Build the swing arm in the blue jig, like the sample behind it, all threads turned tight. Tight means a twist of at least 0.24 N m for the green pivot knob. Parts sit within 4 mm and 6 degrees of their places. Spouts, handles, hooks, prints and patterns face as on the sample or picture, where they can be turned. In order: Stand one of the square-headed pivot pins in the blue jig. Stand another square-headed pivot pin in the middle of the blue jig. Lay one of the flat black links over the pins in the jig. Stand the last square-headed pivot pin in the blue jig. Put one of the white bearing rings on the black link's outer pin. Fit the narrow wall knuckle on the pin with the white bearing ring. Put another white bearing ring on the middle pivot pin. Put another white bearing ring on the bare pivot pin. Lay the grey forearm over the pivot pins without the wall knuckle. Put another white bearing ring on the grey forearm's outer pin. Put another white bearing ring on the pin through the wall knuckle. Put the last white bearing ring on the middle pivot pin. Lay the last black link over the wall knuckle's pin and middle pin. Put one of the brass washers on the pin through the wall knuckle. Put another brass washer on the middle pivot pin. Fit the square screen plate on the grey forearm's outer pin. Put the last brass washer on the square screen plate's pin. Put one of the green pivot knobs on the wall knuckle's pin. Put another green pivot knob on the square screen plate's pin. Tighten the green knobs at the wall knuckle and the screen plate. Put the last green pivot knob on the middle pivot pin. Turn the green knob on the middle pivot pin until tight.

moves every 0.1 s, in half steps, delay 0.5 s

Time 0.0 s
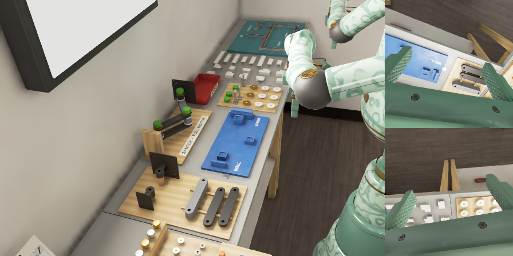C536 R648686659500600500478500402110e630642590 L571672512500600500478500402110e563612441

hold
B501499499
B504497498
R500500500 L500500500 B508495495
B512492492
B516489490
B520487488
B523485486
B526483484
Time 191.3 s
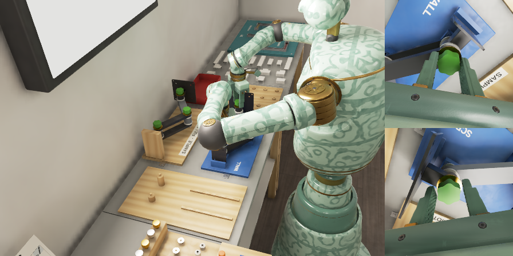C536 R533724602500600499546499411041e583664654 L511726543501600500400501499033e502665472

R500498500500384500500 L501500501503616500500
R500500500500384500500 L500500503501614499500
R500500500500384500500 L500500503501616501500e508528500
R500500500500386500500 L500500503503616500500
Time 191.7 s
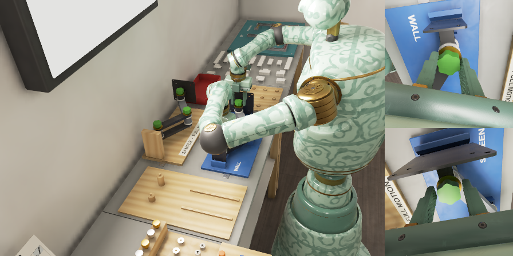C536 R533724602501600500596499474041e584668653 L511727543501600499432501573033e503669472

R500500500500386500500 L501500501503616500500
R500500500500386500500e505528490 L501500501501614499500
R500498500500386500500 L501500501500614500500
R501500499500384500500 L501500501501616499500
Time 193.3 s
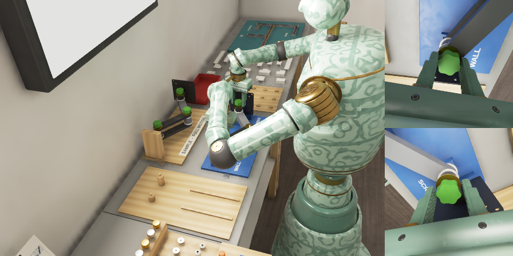C536 R533724602501600500419500558041e587685647 L511727543499600499590500457033e509685473

R503500500500608500500 L501498501500392500500e490482498
R503500500500614500500 L500498500500386500500
R501500499500616500500 L501500499500386500500
R501500499500616500500e496478507 L501498499500386500500
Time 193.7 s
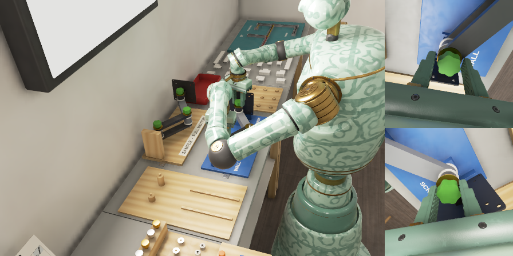C536 R533724602501600500429500571032e587685647 L510727543500600500596500471041e509684472

R503500500500616500500 L501498499500384500500
R503500500500616500500 L500498500499384501500
R500500500500616500500 L500500500499384501500e494482500
R500500500500616500500 L501500501500386500500
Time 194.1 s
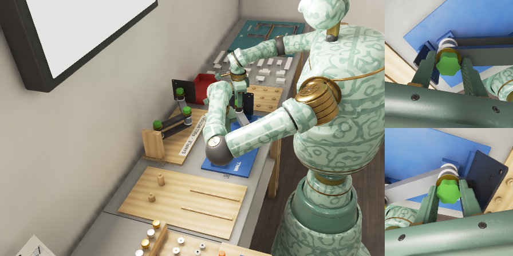C536 R533724602501600500498500600032e586680650 L510727543500600499589500545041e507680472

R501500499500616500500 L501500499500386500500
R501500499501616501500 L501498499500384500500
R500502500500614500500e498484504 L500498500500384500500
R501502501500616500500 L500498500500384500500
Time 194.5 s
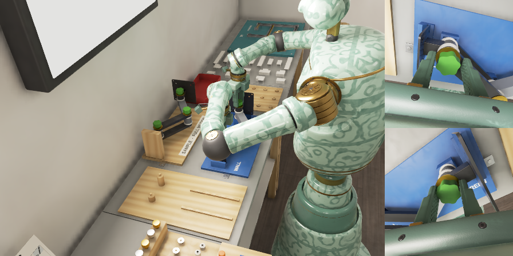C536 R533724602501600500572499569032e585675652 L510727543500600499528501596041e505675472

R501502501500616500500 L500500500500386500500
R501502501501616501500 L501500499500386500500e496486501
R500502500501616501500 L501500499500386500500
R501502501501616501500 L500498500500386500500
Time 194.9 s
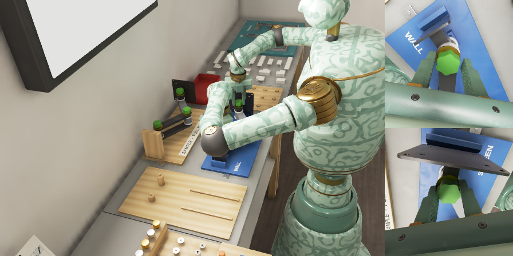C536 R533724602501600500600499493032e584669653 L511727543500600500448500585041e504671472

R501502501500616500500 L500498500500384500500
R501502501500614500500 L500498500500386500500
R501502501501616499500e496484498 L501498501500386500500
R501502501503616500500 L501498501500386500500
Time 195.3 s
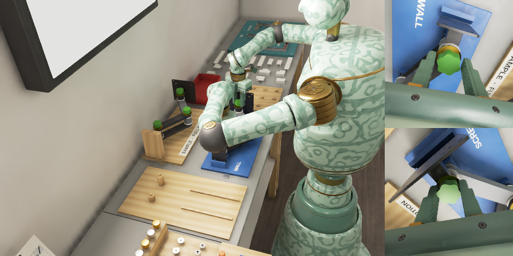C536 R533724602501600499563499422032e584665654 L511727543500600500402500520041e503667472

R501502501503616500500 L500500500500384500500e497486503
R501502501501616499500 L501500499500384500500
R500502503501608499500 L500500500500394500500
R503502503501570499500 L500498500500432500500
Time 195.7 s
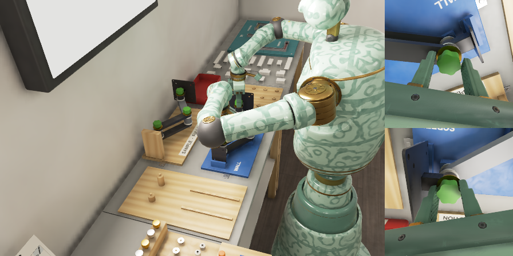C536 R533724602500600499485499401032e583660654 L510727543500600500418500442041e502662472

L500498500500472500500
R503502503501504499500
hold
R500500500500500500500
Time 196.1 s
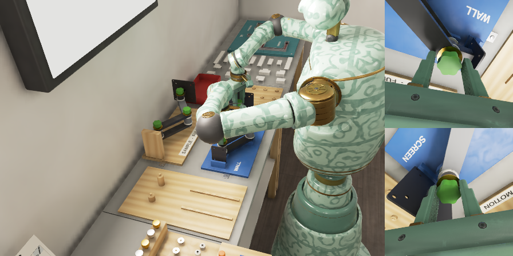C536 R533724602500600499417500444032e582656654 L511727543500600500487500401041e501659473

hold
hold
hold
R501500501501466499510 L501500501500532500460
R503502503501432499509 L501500501500566500500
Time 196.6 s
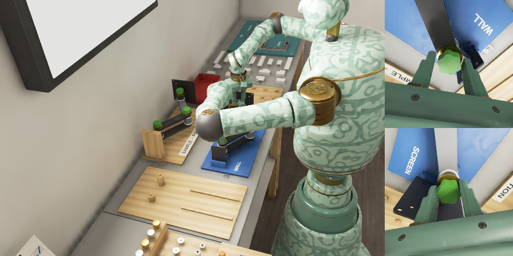C536 R533724602500600499407499463032e582654654 L510727543500600500508500400041e501657473

R501502501501406499500 L501500501500592500500
R500500500500392500500 L501500501501606499500
R501498499500386500500 L500500500501612499500
R501498499500386500500 L500500500500612500500
R500498500500386500500 L500500500500612500500
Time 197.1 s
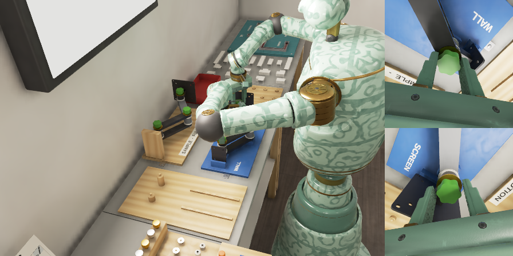C536 R533724602500600500414500449041e582655654 L510727543500600500493500400033e501657473

R500500500500386500500 L500500500500612500500
R501500499500386500500e506530497 L500500500501612501500
R501500499500386500500 L500500500501612501500
R501500501500384500500 L500500500501612501500e506526497
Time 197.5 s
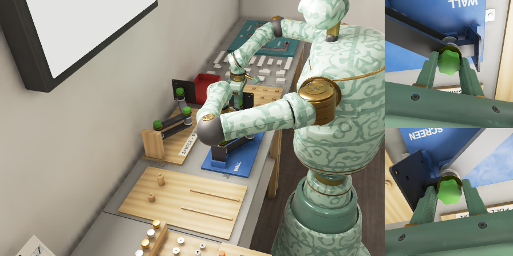C536 R533724602500600500473500404041e582658654 L511727543500600500427500432033e501660473

R500500500500386500500 L500500500501612501500
R500500500500384500500 L500500500501612501500
R500498500500386500500 L500500503501612501500
R500498500500384500500 L500500503501612501500
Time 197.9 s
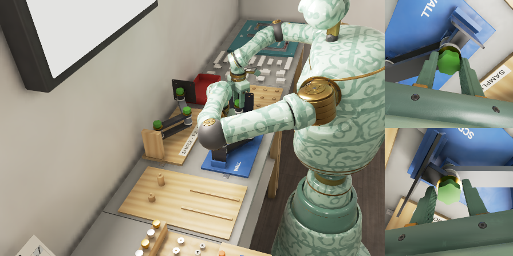C536 R533724602501600499552499415041e583663654 L511727543501600500400501505033e502664472

R500500500500384500500 L500500503501612501500
R501500499500386500500e503528492 L499500501503612500500e509528497
R500500500501386501500 L499500501503614500500
R500500500501384501500 L500500503503614500500
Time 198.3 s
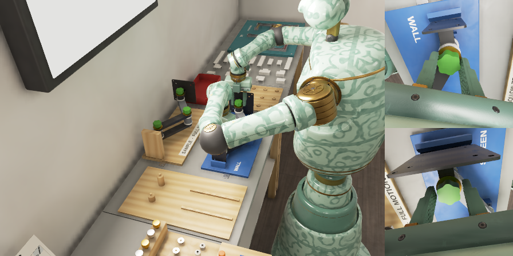C536 R533725602501600499598499480041e584668653 L511727543501600499434501575033e503669472

R500500500500384500500 L500500503503612500500
R500498500500386500500 L500500503503612500500
R500500500500386500500e505528490 L500500503503612500500
R501500499500386500500 L501500501503612500500
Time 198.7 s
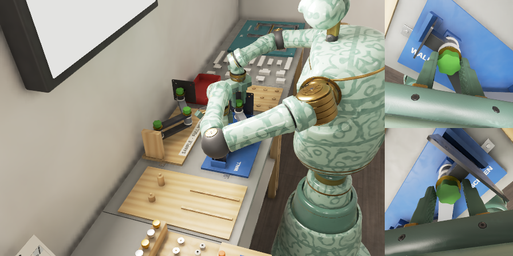C536 R533724602502600500581499558041e585672652 L511727543501600499508501600033e504673472

R500500500500386500500 L501500501501614499500e513530502
R500498500500384500500 L501500501500614500500
R500500500500392500500e503528486 L501500501500610500500
R501500499500432500500 L501500501501584501500
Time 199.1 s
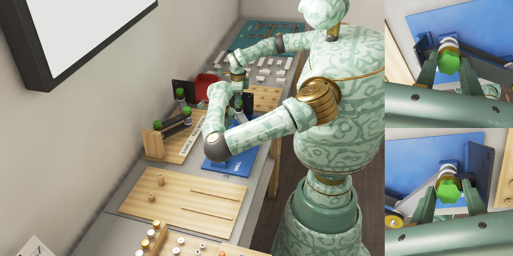C536 R533724603501600500512500599041e585677651 L510727543500600499577501563033e506677472

R501500499500472500500 L500500500501558501500
R500498500 L500500500500542500500
R500500500 L500500500500496500500
hold
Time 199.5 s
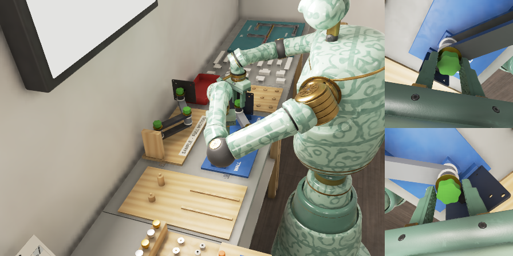C536 R533724602501600500436500577041e586683649 L511727543500600499599500489034e508682472

hold
hold
hold
R500498500500532500460
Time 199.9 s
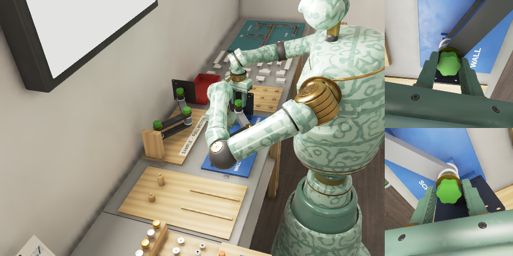C536 R533725602501600500421500561041e587685647 L511727543500600500588500453033e509685472

R500498500500566500500
R501500501500592500500
R501500501500606500500
R503500500500612500500e497478508
R503500500501612501500
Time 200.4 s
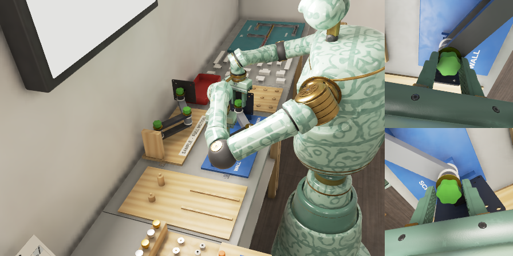C536 R533725602501600500422500563040e587685647 L511727543500600500592500461032e509684472

R503500500503612500500
R501500501501612499500
R501500501500612500500
R501500501500612500500e494480505
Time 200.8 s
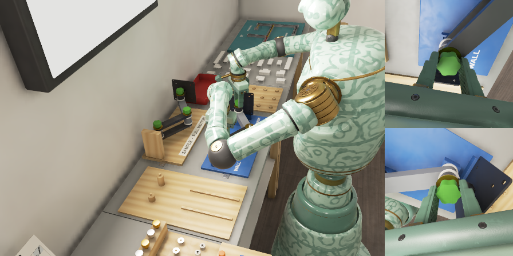C536 R533725602501600500478501598032e586681650 L511727543500600500592500461032e509684472

R501500501501612499500
R501500501501612499500
R503500500501612499500
R503500500501612499500
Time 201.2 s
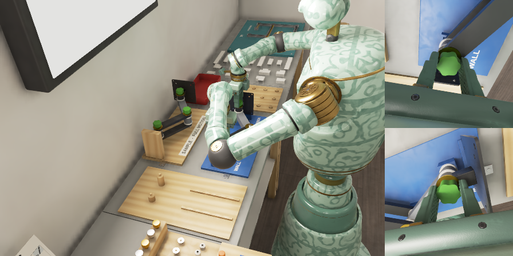C536 R533725602501600500555500583032e585676651 L511727543500600500592500461032e509684472

R501500501501612499500e496482501
R501500501500614500500
R503500500500612500500
R503500500500612500500
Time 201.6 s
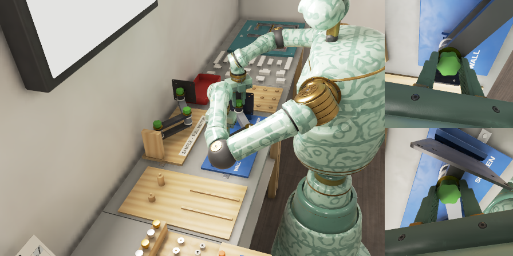C536 R533725602501600500598500518032e584671653 L511727543500600500592500461032e509684472

R501500501501612499500
R501500501501612499500
R501500501500612500500
R501500501500612500500
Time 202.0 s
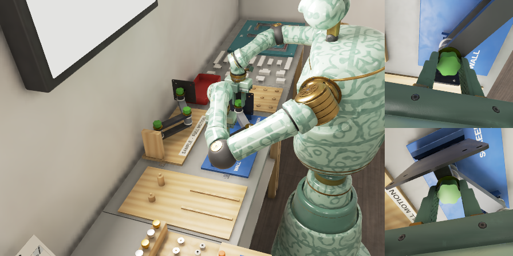C536 R533725602500600500581499442032e584667653 L511727543500600500592500461032e509684472

R501500501501612499500
R501502501501612499500e496486498
R501502501503614500500
R503502503503614500500
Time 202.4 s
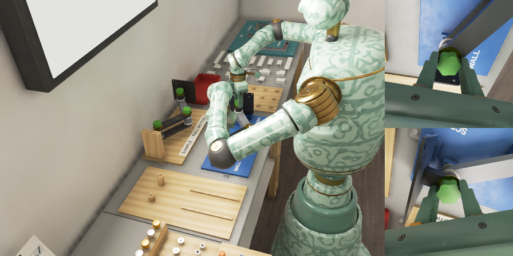C536 R533725602501600499514499401032e583662654 L511727543500600500592500461032e509684472

R503502503501614499500
R500498500500468500500 L500500500500500500500
hold
R501498499500450500500
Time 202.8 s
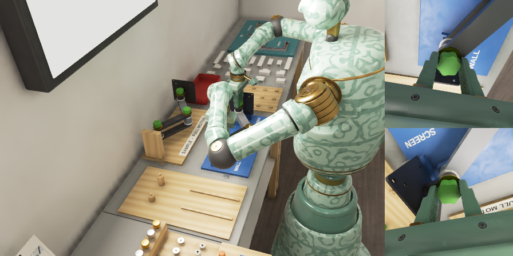C536 R533725602501600499439500421032e582658654 L511727543500600500592500461032e509684472

hold
hold
R501500499500506500500
R501500499500514500500
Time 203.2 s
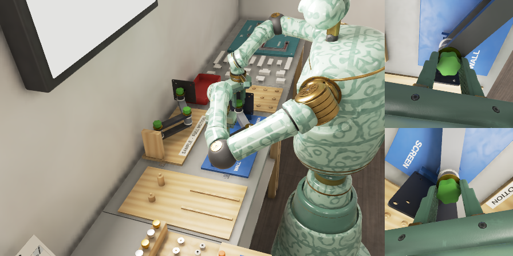C536 R533725602500600499422500437033e582655654 L511727543500600500592500461032e509684472

R501500499500522500500
R500500500500496500500
R500500500500486500500
hold
hold
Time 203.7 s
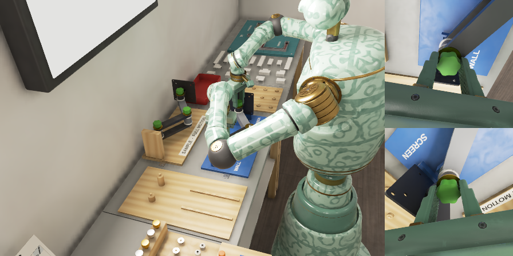C536 R533725602500600500426500433032e582656654 L511727543500600500592500461032e509684472

hold
R500498500500500500510 L500500500500500500510
R500498500500500500509 L500500500500500500509
hold
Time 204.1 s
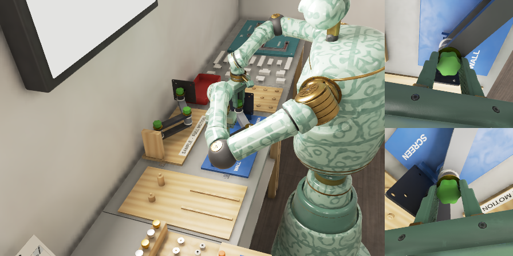C536 R533725602500600499426500432032e582656654 L511727543500600500592500461032e509684472

hold
hold
hold
R500496500 L501494499
R501484499 L501484499
